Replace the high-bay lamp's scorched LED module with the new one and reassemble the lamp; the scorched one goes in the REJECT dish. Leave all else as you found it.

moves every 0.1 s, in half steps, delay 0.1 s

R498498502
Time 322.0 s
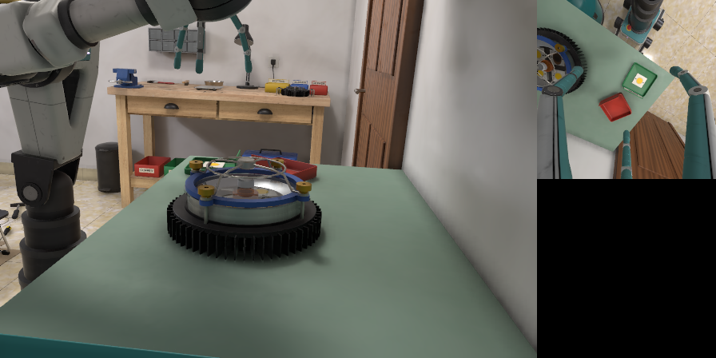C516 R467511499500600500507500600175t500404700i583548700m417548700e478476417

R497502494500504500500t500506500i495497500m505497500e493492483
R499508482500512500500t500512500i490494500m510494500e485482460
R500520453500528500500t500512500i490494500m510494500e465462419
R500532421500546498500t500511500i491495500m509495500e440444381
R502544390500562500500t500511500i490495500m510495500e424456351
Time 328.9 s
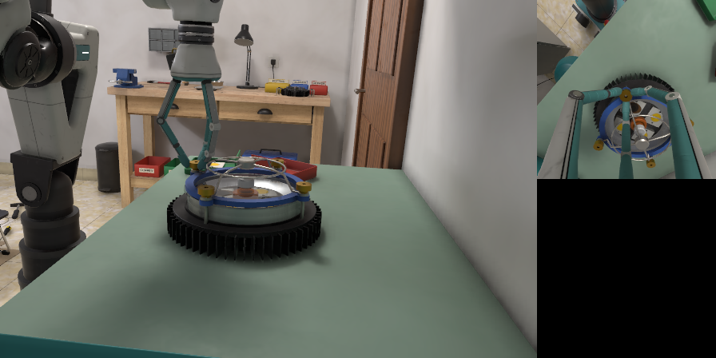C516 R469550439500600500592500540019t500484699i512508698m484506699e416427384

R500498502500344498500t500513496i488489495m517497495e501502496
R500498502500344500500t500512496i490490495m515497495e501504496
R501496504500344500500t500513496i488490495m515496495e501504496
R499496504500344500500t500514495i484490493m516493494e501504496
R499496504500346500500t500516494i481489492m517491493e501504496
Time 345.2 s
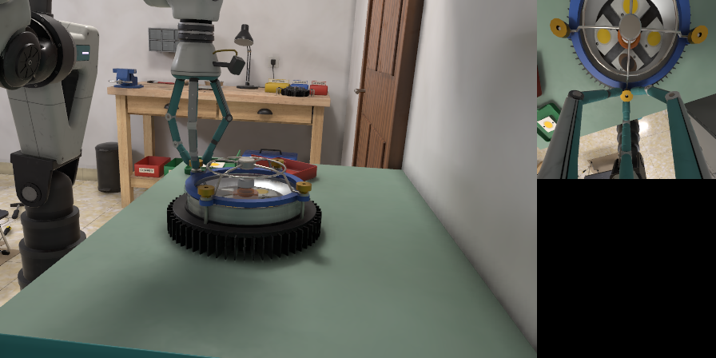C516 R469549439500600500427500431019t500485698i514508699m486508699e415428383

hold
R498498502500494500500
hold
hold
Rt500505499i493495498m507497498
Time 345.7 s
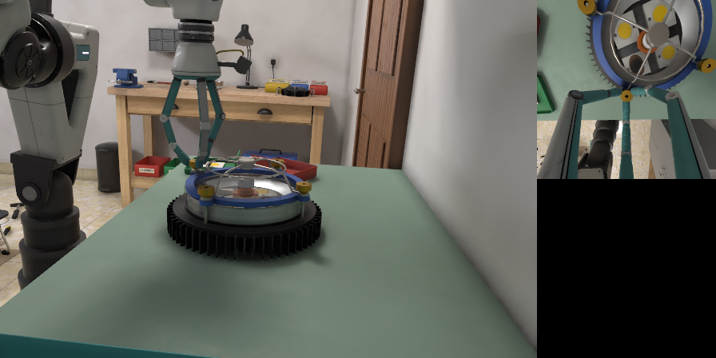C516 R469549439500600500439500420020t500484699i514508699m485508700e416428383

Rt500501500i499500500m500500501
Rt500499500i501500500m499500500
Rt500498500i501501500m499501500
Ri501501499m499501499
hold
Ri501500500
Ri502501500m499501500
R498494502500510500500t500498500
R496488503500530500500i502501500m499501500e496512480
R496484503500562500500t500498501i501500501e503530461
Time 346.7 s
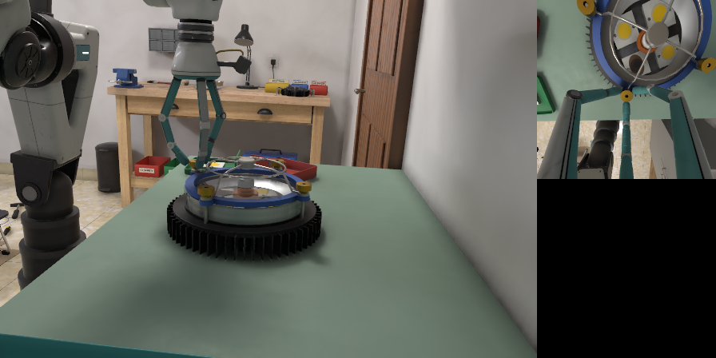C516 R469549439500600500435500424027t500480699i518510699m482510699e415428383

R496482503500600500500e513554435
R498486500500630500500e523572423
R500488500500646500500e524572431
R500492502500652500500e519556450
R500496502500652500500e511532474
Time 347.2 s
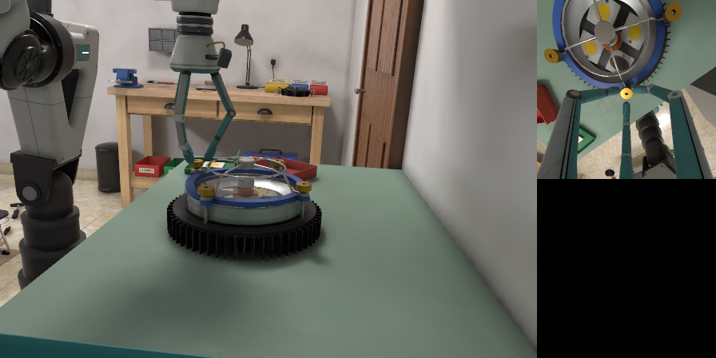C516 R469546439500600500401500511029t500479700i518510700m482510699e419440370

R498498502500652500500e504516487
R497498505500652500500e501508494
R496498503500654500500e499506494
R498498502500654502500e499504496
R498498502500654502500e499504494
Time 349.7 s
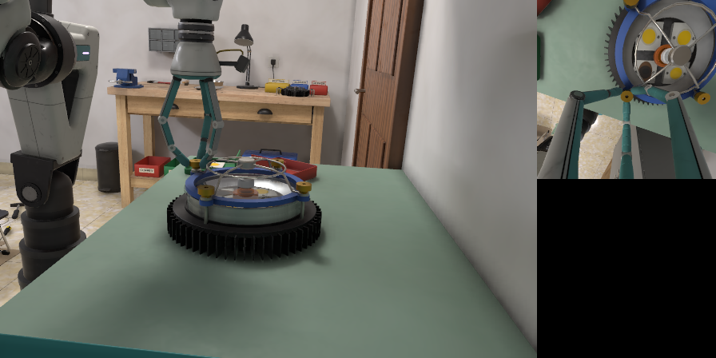C516 R469549439500600500476500403021t500484699i515508700m485509699e415428383

Rt500513495i483491493m517490493
R496498503500474500500t500511497i485493495m514492495e499504494
R496498503500426500500t500510497m514492495e499504494
R496498503500382500500e499504494
R496498501500356500500t500511496i485493494m515492494e499502494
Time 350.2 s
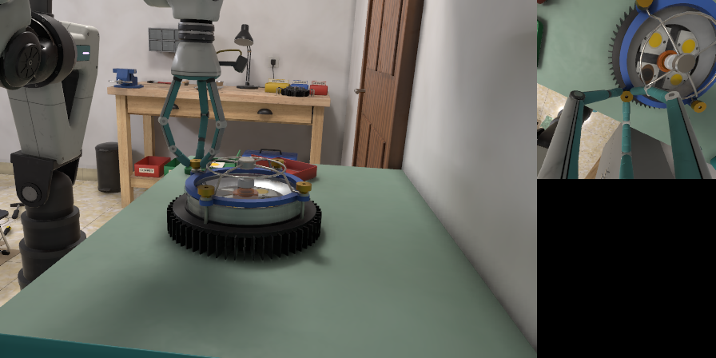C516 R469549439500600500508500400018t500485699i513507699m485508699e415428383

R496498501500348498500t500512496i483491494m518491494e499502494
R498498500500346498500t500514495i481490492m520490492e499502494
R498498500500346498500t500515495m521489492e501504494
R498498500500346500500e501504496
R500496500500346500500e501504496
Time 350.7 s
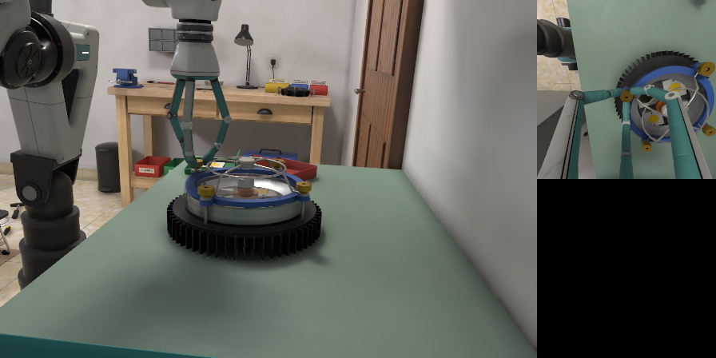C516 R469549440500600500592500461018t500486699i513507699m485508699e415428383

R500496500500346500500e501504496
R500496500500346498500e499504496
R500498502500346498500e501504496
R500498502500346498500e501504496
R502498502500344498500e501504496
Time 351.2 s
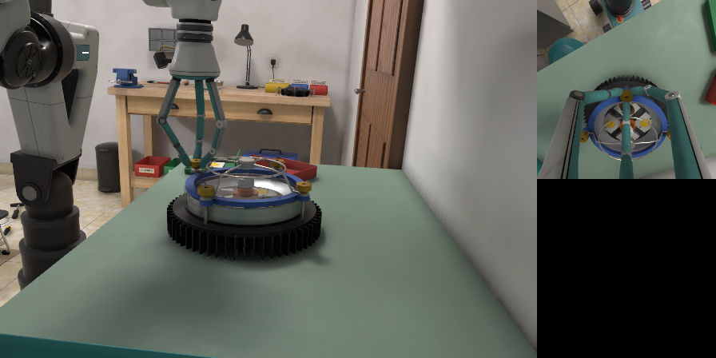C516 R469549439500600500568500573018t500486699i513506699m485508699e415428383

R502496502500344498500e501504496
R503496504500344498500e502502498
R501496504500346498500e502502498
R501498504500346498500e502502498
R501498504500346498500e501504496
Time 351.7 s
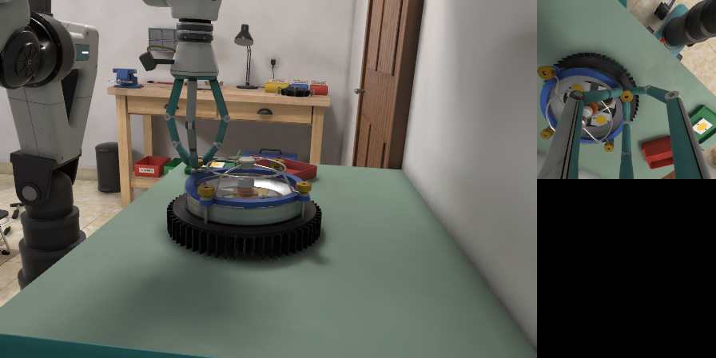C516 R469549439500600500476500597018t500486699i513506699m486508699e415428383

R501498506500346498500e501504496
R501496506500346498500i480491492e501504496
R499496506500346498500e499504496
R499496506500344500500e499504496
R499498506500344500500e501504496
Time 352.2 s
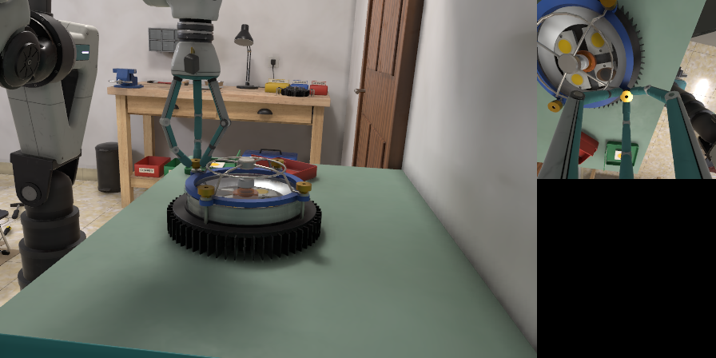C516 R469549439500600500401500510018t500486699i513506699m486508699e415428383

R499498504500344500500e499504496
R497498505500346498500e499502494
R497496505500372498500e499502494
R497498505500420498500
R496498503500464500500
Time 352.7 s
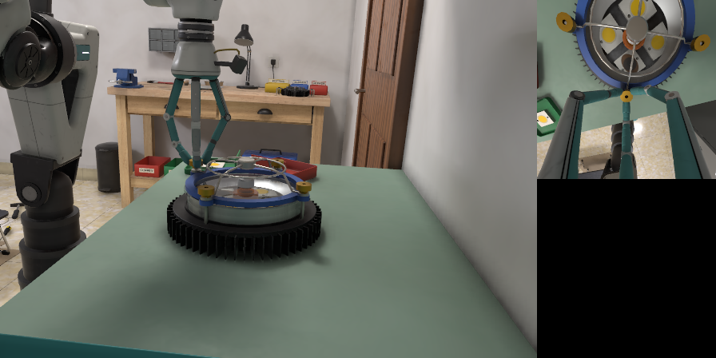C516 R470549439500600500427500431018t500486699i513507699m485508699e415428383

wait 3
Rt500511496i485494494m516492494
Rt500504499i495498499m505497499
Rt500499500i501500500m499500500
Rt500499500i501501500m499501500
Rt500499500i501501500m499501500
Rt500498500i501501500m498501500
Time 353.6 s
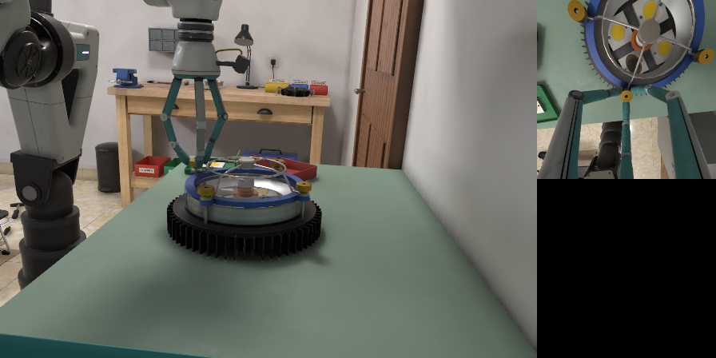C516 R469549439500600500431500428023t500483699i516508699m484509699e415428383

Rm498501500
Rm500500499
R499496504500502500500m501500500
R498492502500518500500t500499500i501501500e498508488
R498486502500542500500m500500501e499520474
R498484502500580500500i501501500e507542448
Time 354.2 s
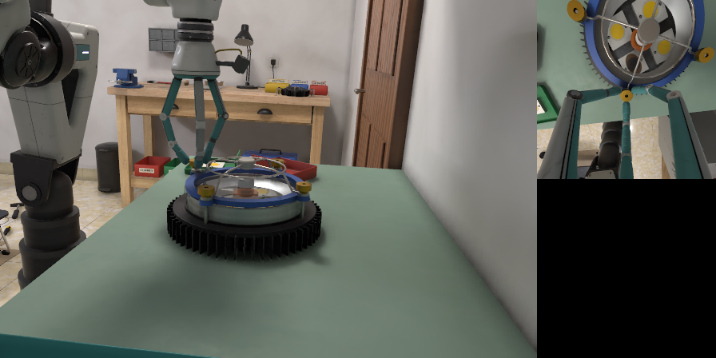C516 R469549439500600500427500432026t500481699i517509699m483510699e415429382

R498482502500612500500t500499500i501501500m499501500e517566428
R498486502500634500500e528582420
R498490500500644500500e526576430
R498494502500648500500i500501500e518552456
R498496502500648500500e508526478
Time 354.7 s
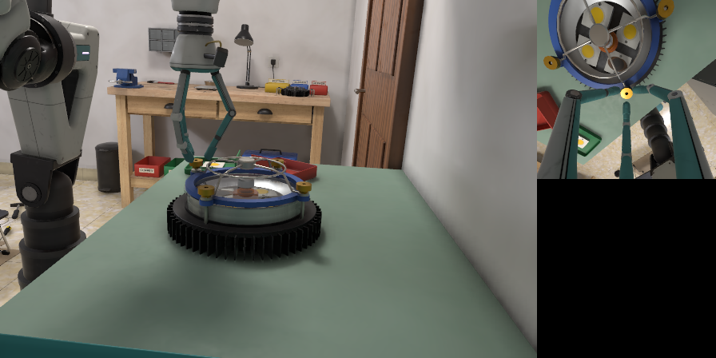C516 R469546439500600500402500519028t500480699i518510699m482510699e420442369

R499498504500648500500e502512489
R499498504500646500500e499506494
R498498502500646500500e499506494
R498498502500646502500e499506494
R498498502500646500500e499506494
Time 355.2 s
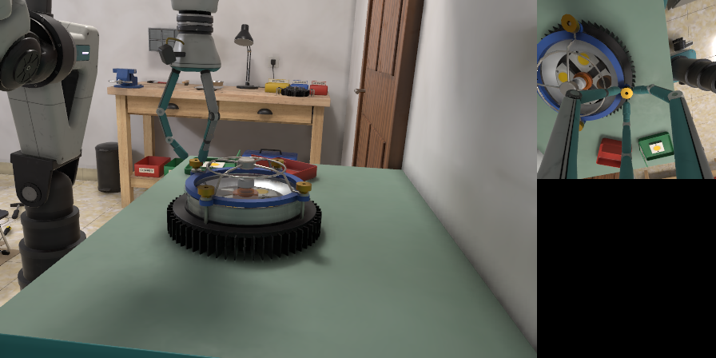C516 R469546439500600500468500595028t500480699i518510699m482510699e420443368

R498498502500648500500e497504494
R498498502500648500500e497504494
R498498502502648500500e497506492
R498498502502646500500e499506492
R498498502500646500500e499506492
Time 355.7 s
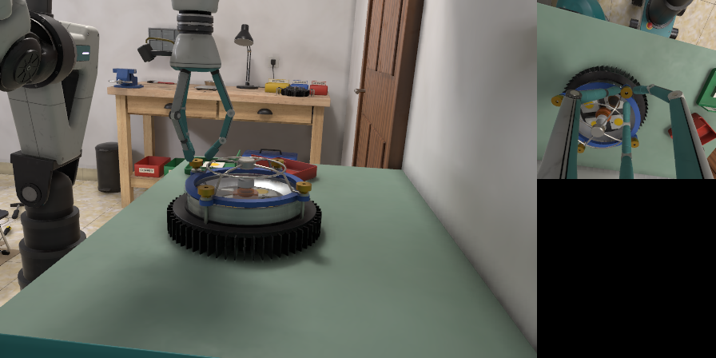C516 R469546439501600500567499575028t500480699i518510699m482510699e420442368

R496498503500646502500e499506494
R496498503500646502500e499506494
R498498502500646500500e497504492
R498498502500646500500e495500497
R498504502500646500500e484470523
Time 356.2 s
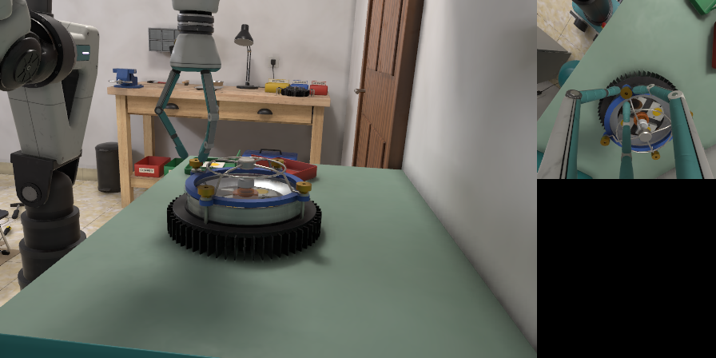C516 R469546439500600500599500490028t500480699i518510699m482510699e420442369

R498508502500646500500e473438552
R498512502500648500500e466416579
R499512504500640500500t500502500i498499500m502499500e473426576
R498510502500600500500t500504500i496497500m504498500e485456550
R500504502500554500500t500504500e493484519
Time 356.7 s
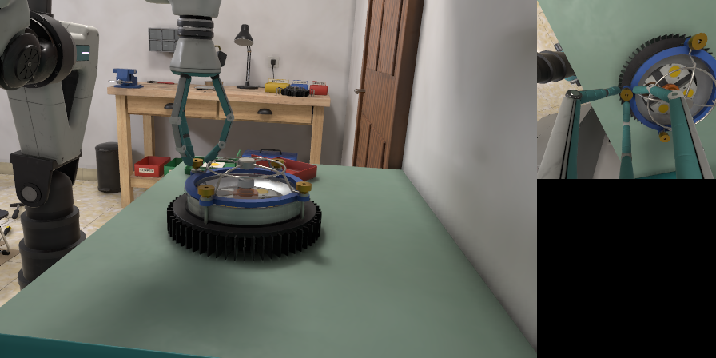C516 R469548439500600500542500409026t500481699i517510699m483510699e416429382

R498500500t500504500i496498500m499500500
Rt500502500i496498499m503498499
Rt500507498i491495497m510494497
Rt500509497i489494496m512493496
Rt500510496i487493495m512493496
R498498502500492498500t500511496i485493494m512493495
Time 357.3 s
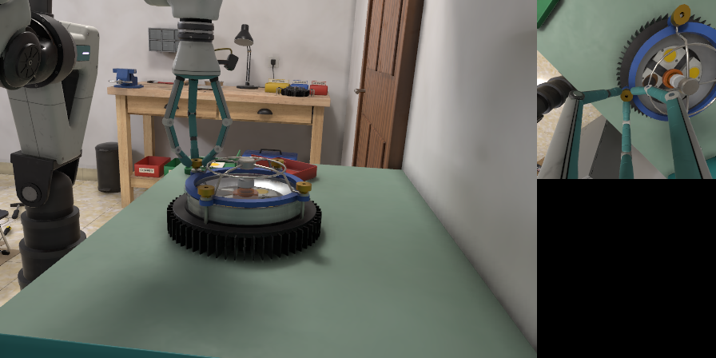C516 R469549439500600500529500404019t500484699i514507699m486508699e415428383

R498498502500450498500e501502496
R498498502500404498500t500510497e501502496
R498498502500366500500i487492495m513494496e502502498
R498498502498352500500e501504496
R498498500498346500500i488490495m515495495e501504496
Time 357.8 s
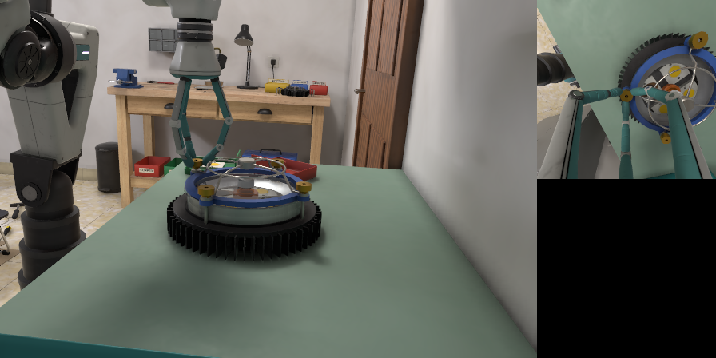C516 R469549439500600500580500440019t500485699i513508699m485507699e415428383

R498498500500344498500e499504496
R498498502500344500500t500512496i486489494m517495495e499502494
R500498502500344500500t500513496i483489493m518493494e501504496
R500498502500346500500t500510497i487491495m514495496e501504496
R500498502500346500500e501502496
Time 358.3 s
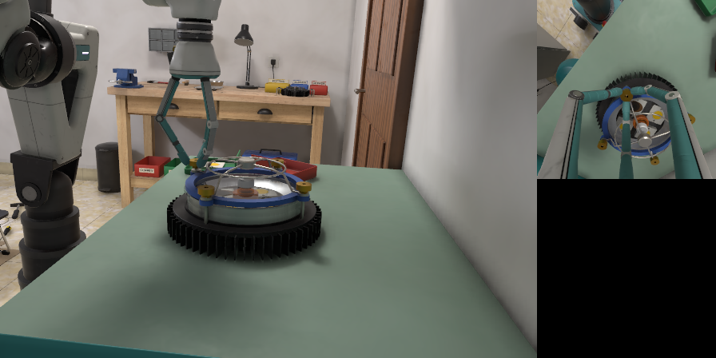C516 R469549439500600500593500536018t500484699i514507699m486507699e415428383

R498498502500346498500t500512496i485490494m515495495e499502496
R499498504500344498500t500513495i482489492m517493493e501502496
R499498504500344498500t500512496i484490493m515494494e501504496
R499498504500344500500t500513496i482489493m517493494e501504496
R499498504500344500500t500515495i480488491m519492493e499504496
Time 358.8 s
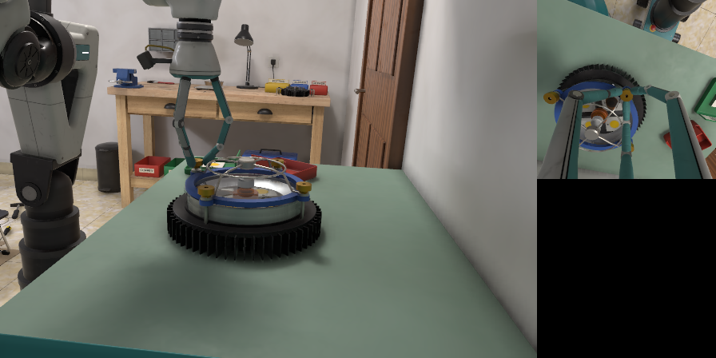C516 R469549439500600500509500600018t500484698i514507699m486507699e415428383

R499498504500346498500e499504496
R499498504500346498500e499502496
R498496502500346498500e499502496
R498496502498344498500e501504494
R498496502498344498500e499504492
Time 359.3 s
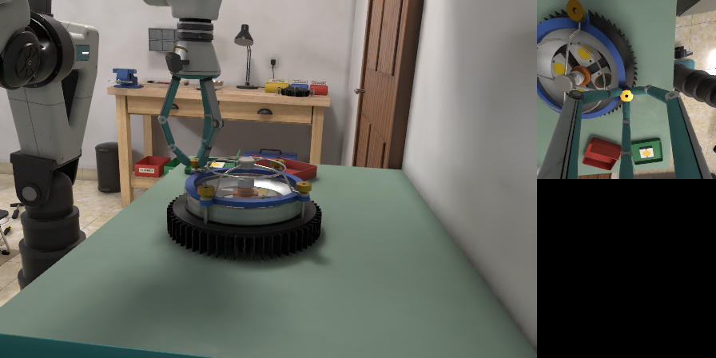C516 R469549439500600500410500543018t500485698i514507699m486508699e415428383

R496494503500344498500t500512496i484489493m516494494e498508490
R496494503500344500500t500510497i486490494m513495495e499512484
R496494503500344500500t500512497i482489493m515493495e502516479
R498496502500354500500t500513496i480489492m516491494e504518479
R498496502500394500500t500514495i478490491m517489493
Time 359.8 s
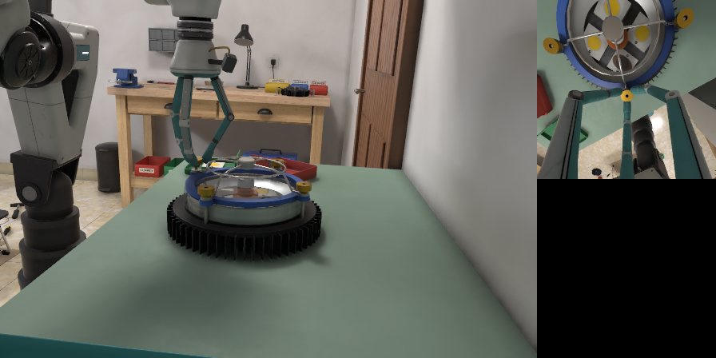C516 R469548439500600500415500447019t500485699i515505699m488510699e416430381

R498496502m516488493e500508488
Ri478492491m516487493
Rt501508498i484496495m510490496
Rm510489496
hold
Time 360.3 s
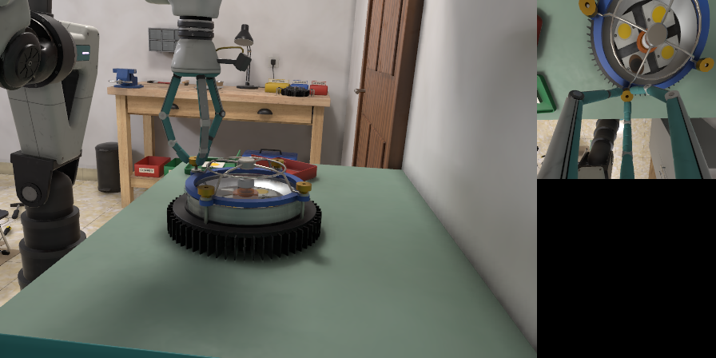C516 R469548439500600500439500421019t500485699i514507699m486508699e416430380

R498494502m512492495
R498484502i487492495m514495495e496512480
R498476502e493518473
R496470503e494522469
R498466502e494524467
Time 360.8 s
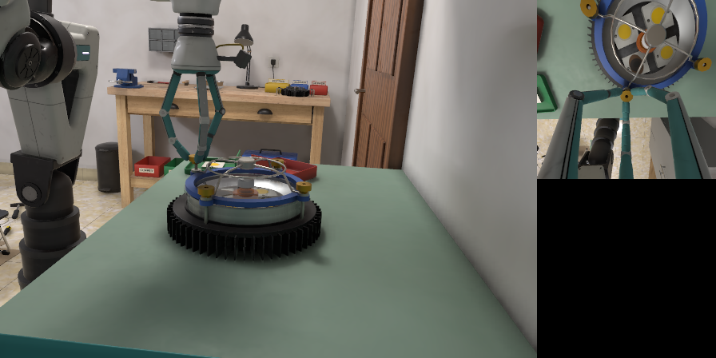C516 R469545439500600500439500421019t500485699i513508699m485508699e415432377

R498462502e497530462
R498466502t501509497i487491495e500530465
hold
hold
hold
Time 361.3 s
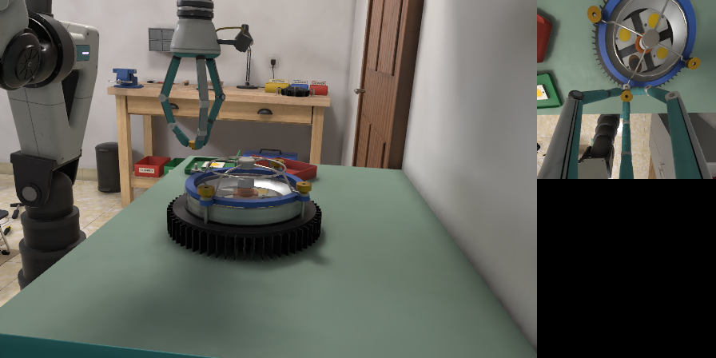C516 R469540439500600500439500421019t500485699i514507699m486508699e415436373

hold
hold
R500496502
R504496501 B497500500
R511498502t501509497i485494495m512492495 B494500500
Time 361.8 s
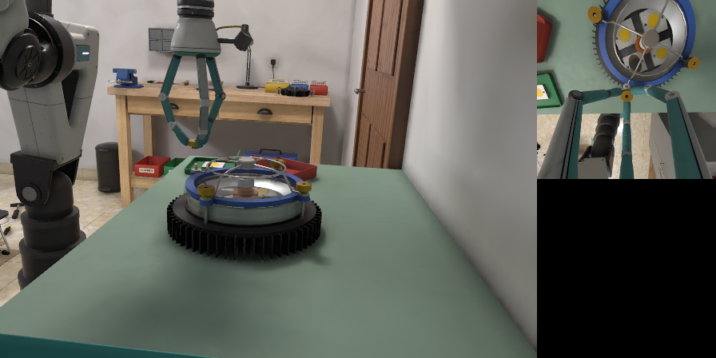C516 R469540439500600500439500421019t500485699i514506699m486509699e415436373

R516498501 B491500500
R523498502 B489500500
R529498501 B487500500
R531498501500500498500 B486500500
R533496500e517502505 B485500500
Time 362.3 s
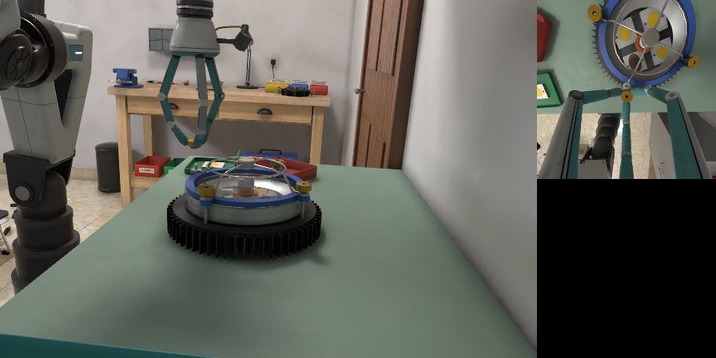C516 R469540439499600500439500421019t500485698i513508699m485508699e412437374

R535498500e518502507 B485500500
R535498500e519502507 B485500500
R533498500e519506505 B487500500
R528498499t501509497i486492494e517506503 B488500500
R520498500 B491500500
